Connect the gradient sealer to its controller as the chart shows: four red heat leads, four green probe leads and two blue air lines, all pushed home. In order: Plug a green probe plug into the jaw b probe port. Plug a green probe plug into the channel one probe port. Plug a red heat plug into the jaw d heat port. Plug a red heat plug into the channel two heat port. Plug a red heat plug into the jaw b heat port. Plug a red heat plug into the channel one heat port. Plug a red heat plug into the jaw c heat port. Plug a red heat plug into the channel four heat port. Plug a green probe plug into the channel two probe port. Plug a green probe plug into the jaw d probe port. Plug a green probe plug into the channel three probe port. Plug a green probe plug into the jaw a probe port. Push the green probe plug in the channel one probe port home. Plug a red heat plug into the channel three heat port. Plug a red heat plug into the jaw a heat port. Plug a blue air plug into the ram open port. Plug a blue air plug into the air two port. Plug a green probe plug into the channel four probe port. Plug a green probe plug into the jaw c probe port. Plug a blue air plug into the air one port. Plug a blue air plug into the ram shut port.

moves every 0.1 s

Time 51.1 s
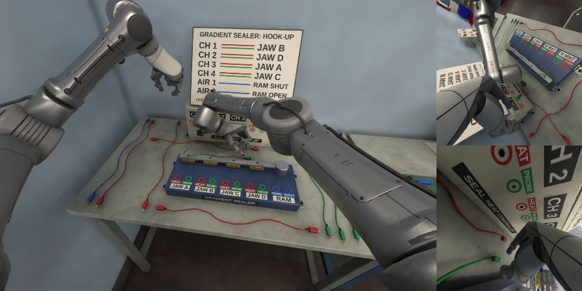C542 R532632390552576461560499580014t515529634i517572635m507547580r489544571e544558329 L459568396472585545406466505015t515471634i516428635m507453580r489457572e401558320 E500541

R511500494498491497500
R510500495498492497500
R506499497498495499500
R502499498
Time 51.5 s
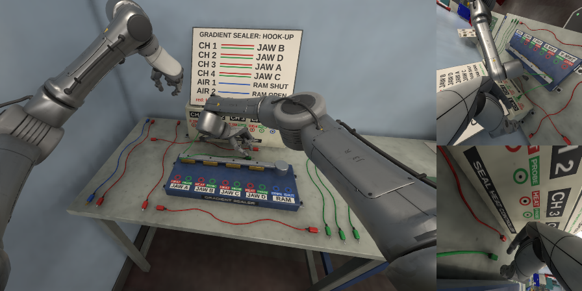C542 R535633389559573465551500586014t515529634i517572635m507547580r489544571e549556330 L459568396472585545406466505015t515471634i516428635m507453580r489457572e401558320 E500541

R501499499500500500500
hold
R501500498
R499504498500499500500
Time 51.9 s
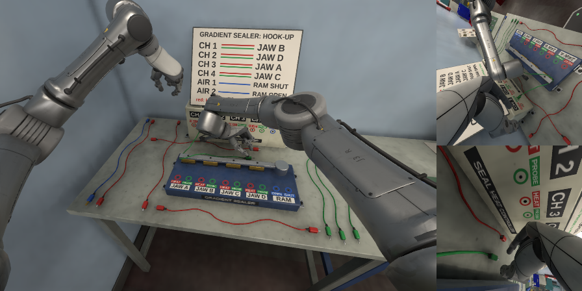C542 R535633389559573465551500586014t515529634i517572635m507547580r489544571e549556330 L459568396472585545406466505015t515471634i516428635m507453580r489457572e401558320 E500541

R497509499
R498511499500499500500
R499511498
R500511498501498500500
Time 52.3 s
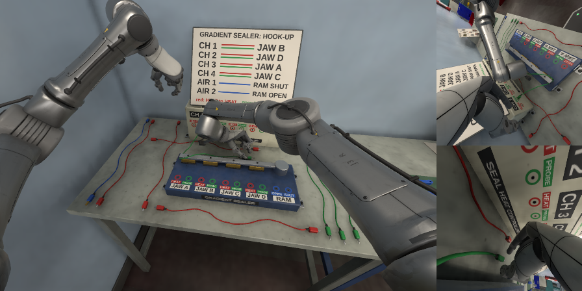C542 R534638389560572466550500587014t515529634i517572635m507547580r489544571e547559329 L459568396472585545406466505015t515471634i516428635m507453580r489457572e401558320 E500541

R501510498
R501507498
R501504499
R501502499
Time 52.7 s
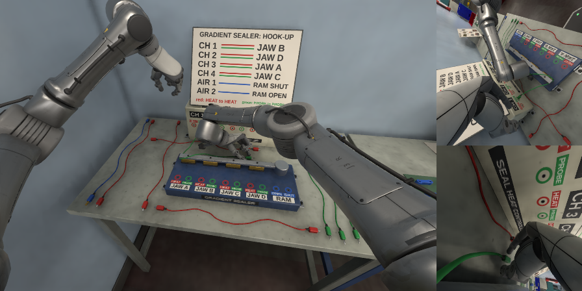C542 R534641389561572467548499588014t515529634i517572635m507547580r489544571e546562329 L459568396472585545406466505015t515471634i516428635m507453580r489457572e401558320 E500541

hold
hold
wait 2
Rt500502500i499501501
Rt501506500i500497501
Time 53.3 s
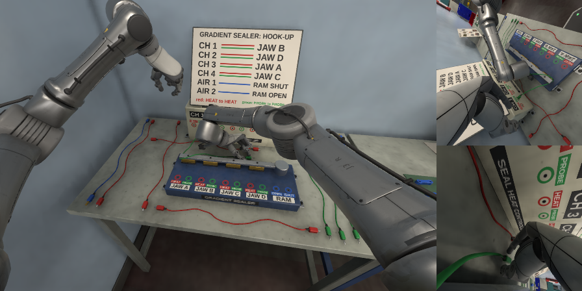C542 R534642389561572467548499588014t515530634i516573636m507547580r489544571e546562329 L459568396472585545406466505015t515471634i516428635m507453580r489457572e401558320 E500541

Ri500496500
Rt501505500i500493500
Rt501505500i500494500
Rt501505500i500494500
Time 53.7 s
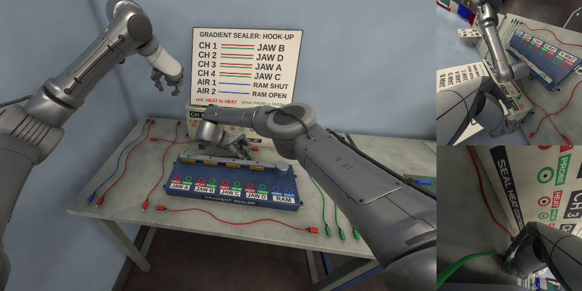C542 R534642389561572467548499588003t516537635i517566636m507547580r489544571e546562329 L459568396472585545406466505015t515471634i516428635m507453580r489457572e401558320 E500541

Rt501505500i501493500
Rt500501499i500497499
Rt502517493i504481492m500500498r500500499
Rt504534483i507466482m500500496r500500497
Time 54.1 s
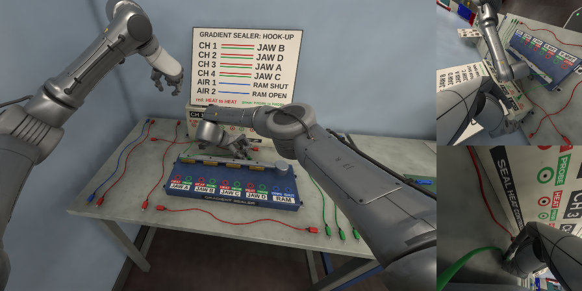C542 R534642389561573467548499588000t517539634i517563635m507547580r489544571e546562329 L459568396472585545406466505015t515471634i516428635m507453580r489457572e401558320 E500541

Rt506544475i509459474
Rt506542475m500500497r500500497
Rt506542476m500500497r500500497
Rt505541476i509459474m500500497r500500497
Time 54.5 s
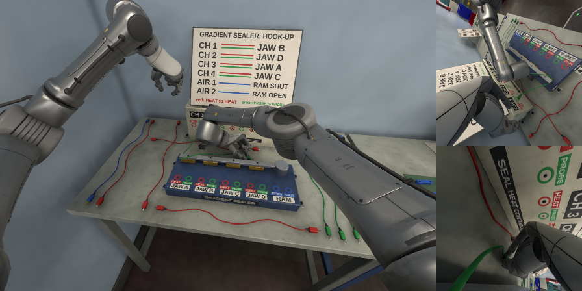C542 R534642389561572467548499588000t517542633i517563635m507547575r489544566e546562329 L459568396472585545406466505015t515471634i516428635m507453580r489457572e401558320 E500541

Rt505539477m500500497r500501497
Rt505539477m500500497r500501497
Rt505539477m500500497r500501497
Rt505539478i509457473m500500497r500501497
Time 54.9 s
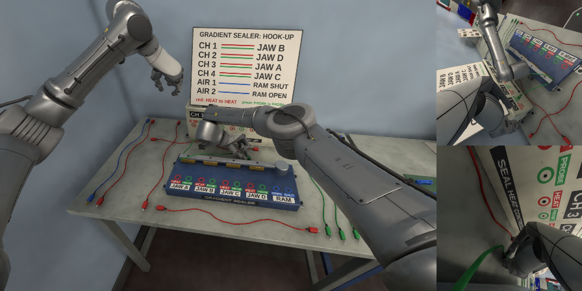C542 R534642389561572467548499588000t517542633i517563635m507548571r489545562e546562329 L459568396472585545406466505015t515471634i516428635m507453580r489457572e401558320 E500541

Rt505539478m500500497
Rt503532484i507464480
Rt501513495i502485495m500500501r500500501
Rt500500499i500501500
Rt500500499
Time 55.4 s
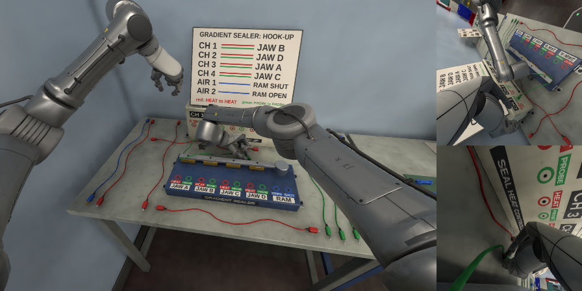C542 R534642389561572467548499588000t517541633i517563635m507548570r489546562e546562329 L459568396472585545406466505015t515471634i516428635m507453580r489457572e401558320 E500541

Rt500499500i500502500
hold
Rt500498500i500502500
Rt499497500i499504500
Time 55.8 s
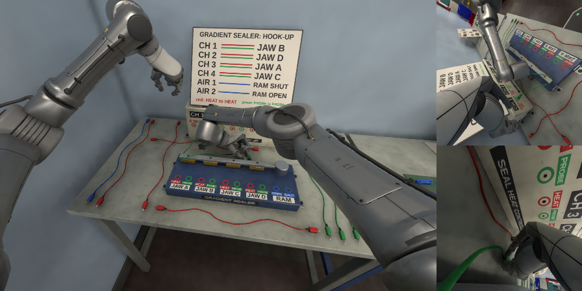C542 R534642389561572467548499588001t517539633i517566635m507548571r489546562e546562329 L459568396472585545406466505015t515471634i516428635m507453580r489457572e401558320 E500541

Ri499504500
Rt500498500i500502500m500500501r500499501
Rt500497501i500499500m500498504r500498505
Rm500498505r500499506
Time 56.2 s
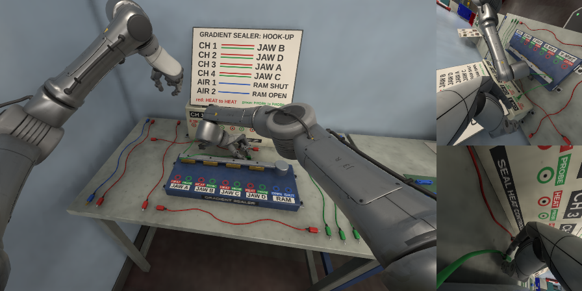C542 R534642389561572467548499588006t516536633i517569636m507547572r489544564e546562329 L459568396472585545406466505015t515471634i516428635m507453580r489457572e401558320 E500541

Rt499497501m500499504r500499506
Rr500500504
Rm500500502
Rm500500502r500500501
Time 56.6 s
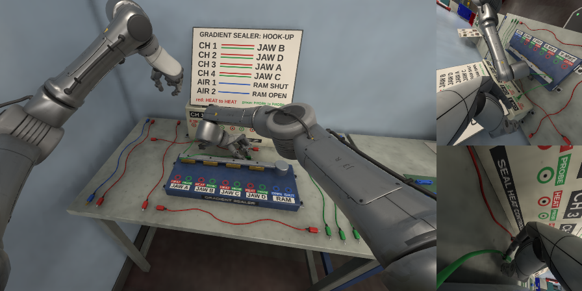C542 R534642389561572467548499588008t516533634i517568636m507546577r489544570e546562329 L459568396472585545406466505015t515471634i516428635m507453580r489457572e401558320 E500541

Rm500500502
Rt500501500i500498500m500501503r500500501
R501499499t501504500i500495500
R501499500i500495500
Rt500504500i500494500
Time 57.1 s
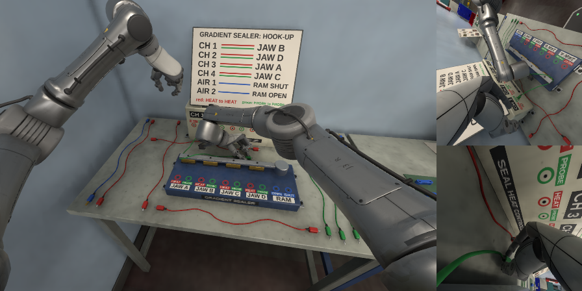C542 R534642389561572467548499588003t516536634i517565636m507547580r489544571e546562329 L459568396472585545406466505015t515471634i516428635m507453580r489457572e401558320 E500541

Rt501504500i501494500
Rt500506498i501493497
Rt502523491i504476489m500500497r500500498
Rt505538480i508463478r500500497
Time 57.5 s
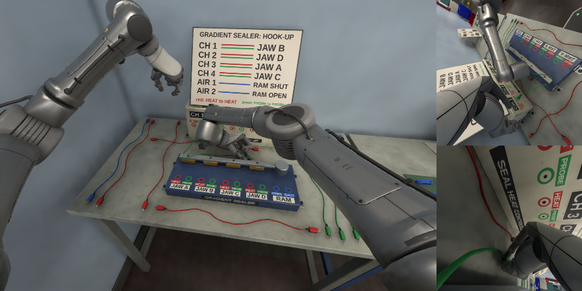C542 R534641389561572467548499588000t517538634i519561635m507547579r489544571e546562329 L459568396472585545406466505015t515471634i516428635m507453580r489457572e401558320 E500541

R500499498t506542476i507459473m500500496r500500497
R499498498t506541477i503459473m500500497r500500497
R500491500t505540477m500500497r500500497
R499484499t505539478i509457473m500500497r500500497
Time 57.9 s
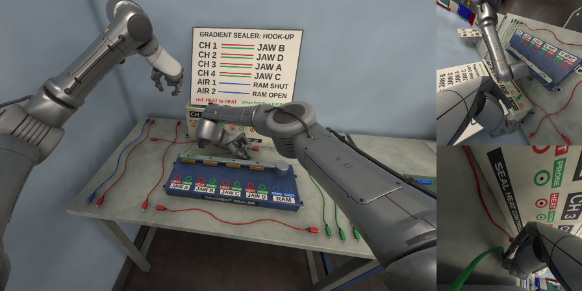C542 R533640389561572467548499588000t517541633i518562635m507547575r489544567e546561329 L459568396472585545406466505015t515471634i516428635m507453580r489457572e401558320 E500541

R499479498t505538478m500500497r500501497e502493501
R498476498t505538478m500500497r500501497
R498476499t505538479m500500497r500501497
R498484499t505537479i510456472m500500497r500501497
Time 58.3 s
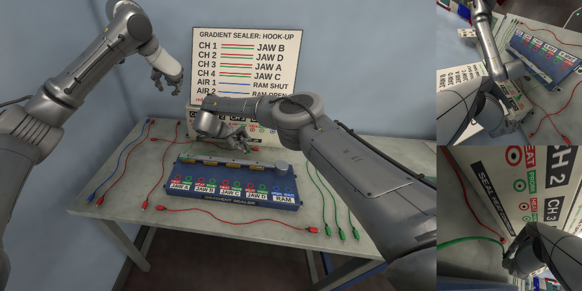C542 R532630390561573468548499588000t517542632i517563635m507547571r489545563e548555330 L459568396472585545406466505015t515471634i516428635m507453580r489457572e401558320 E500541

Rt505537479m500501497
Rt505537479r500501498
Rt505537479m500501498r500501499
R502498498t505537479
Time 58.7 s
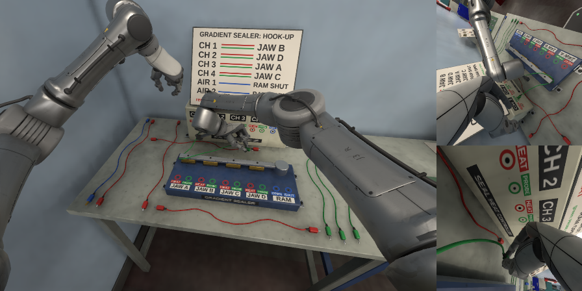C542 R532629390561573467548499588000t517542632i517563635m507548568r489546560e548554330 L459568396472585545406466505015t515471634i516428635m507453580r489457572e401558320 E500541

R502493499500500501500t505537479
R502486500500499503500t505537479
R503481500499498508500t505537479
R505478501499496513500t505537479
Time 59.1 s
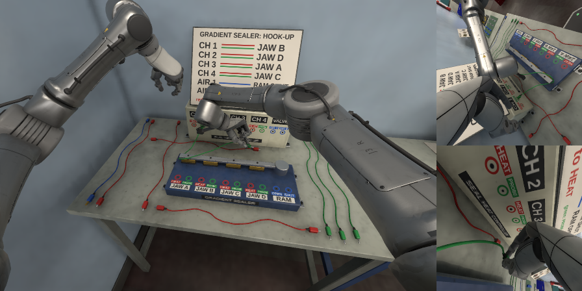C542 R532623390555577468546504589000t517542632i517563635m507548567r489546560e553550331 L459568396472585545406466505015t515471634i516428635m507453580r489457572e402558320 E500541

R506481502499495516500t505537479
R506487501499496518500t505537480
R505491501499496519500t505537480
R505493501499495518500t505537480
